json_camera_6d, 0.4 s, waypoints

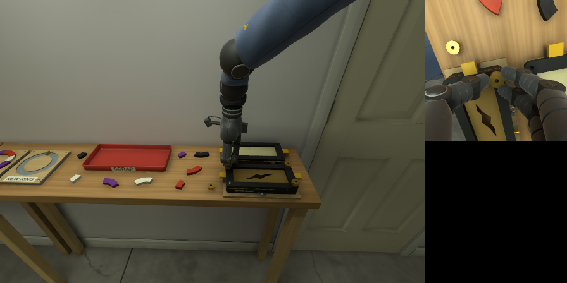R 58 64 713, 0 82 57, 29 -55 79, 14, tips 0 -21 176, 15 16 179, -15 14 179. Base. Head 2 35. Camera 1414, 0 -82 -58
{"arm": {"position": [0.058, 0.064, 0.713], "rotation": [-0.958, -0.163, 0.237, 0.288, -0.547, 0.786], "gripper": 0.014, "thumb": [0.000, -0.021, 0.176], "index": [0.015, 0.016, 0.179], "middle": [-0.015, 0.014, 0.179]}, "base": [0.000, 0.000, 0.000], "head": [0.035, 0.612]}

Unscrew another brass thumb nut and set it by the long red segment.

{"arm": {"position": [0.057, 0.064, 0.713], "rotation": [-0.808, -0.338, 0.482, 0.589, -0.460, 0.665], "gripper": 0.029, "thumb": [0.000, -0.028, 0.176], "index": [0.015, 0.026, 0.178], "middle": [-0.015, 0.024, 0.178]}, "base": [0.000, 0.000, 0.000], "head": [0.033, 0.613]}
